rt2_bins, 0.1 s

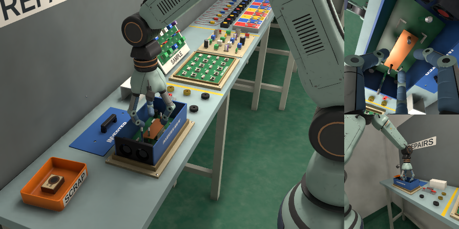R 415 -32 69, -8 1 -100, 100 0 -8, 50, tips 0 -33 146, 28 17 146, -28 17 146. Base. Camera 48 700 613, 33 -77 -54, -92 -39 0

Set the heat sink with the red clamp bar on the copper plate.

0 130 121 140 128 127 128 148 128 126 128 129 129 128 126 129 128 128 128 128
